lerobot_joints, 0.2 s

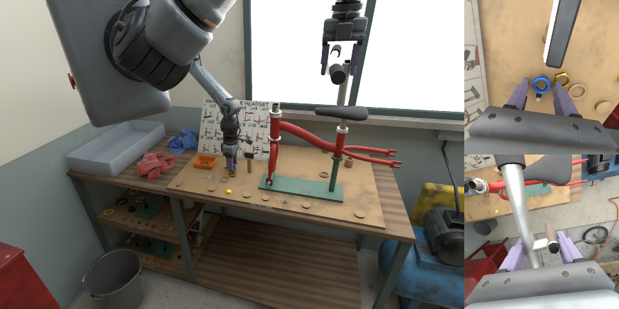R joints 138 30 -131 96 -73 38 -73, 514 -240 539, 0 0 -100, 64 -77 1, 61. L joints 71 28 -124 84 -46 -12 -84, 419 201 43, 0 0 -100, -77 -64 0, 49. Torso joints 521. Base. Camera -79 -694 698, 42 75 -50, 85 -52 -6
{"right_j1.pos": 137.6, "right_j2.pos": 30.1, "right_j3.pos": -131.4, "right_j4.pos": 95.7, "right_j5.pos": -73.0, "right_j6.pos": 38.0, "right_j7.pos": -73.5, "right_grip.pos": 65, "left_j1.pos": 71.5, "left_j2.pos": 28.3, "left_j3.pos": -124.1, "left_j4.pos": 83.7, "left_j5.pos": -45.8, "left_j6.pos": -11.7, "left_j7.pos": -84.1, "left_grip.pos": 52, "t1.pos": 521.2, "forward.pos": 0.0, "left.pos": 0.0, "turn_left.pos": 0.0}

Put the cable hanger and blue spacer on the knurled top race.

{"right_j1.pos": 137.8, "right_j2.pos": 30.1, "right_j3.pos": -131.4, "right_j4.pos": 95.6, "right_j5.pos": -73.1, "right_j6.pos": 38.1, "right_j7.pos": -73.7, "right_grip.pos": 54, "left_j1.pos": 70.5, "left_j2.pos": 27.6, "left_j3.pos": -124.3, "left_j4.pos": 82.2, "left_j5.pos": -45.0, "left_j6.pos": -11.6, "left_j7.pos": -84.8, "left_grip.pos": 52, "t1.pos": 521.4, "forward.pos": 0.1, "left.pos": 0.2, "turn_left.pos": 0.0}
